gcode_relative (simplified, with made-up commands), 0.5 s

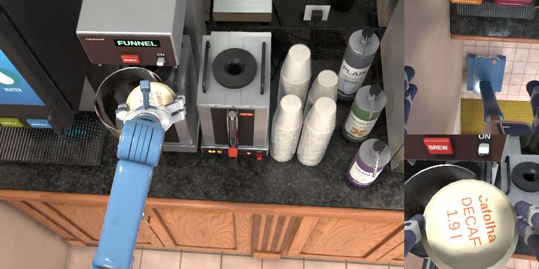R 614 -368 594, 68 12 -72, 14 -99 -4, 102, tips 0 -61 146, 12 58 147, -12 57 147. L 551 225 488, 0 0 -100, 0 -100 0, 126, tips 0 75 145, 12 -74 147, -12 -74 147. Camera 142 -586 1513, 40 10 -91, 8 -99 -8

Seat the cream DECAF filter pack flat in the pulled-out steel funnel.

T1 G91 G1 X15.5 Y62.0 Z-7.6 A-2.7 B0.0 C7.3 S87.0
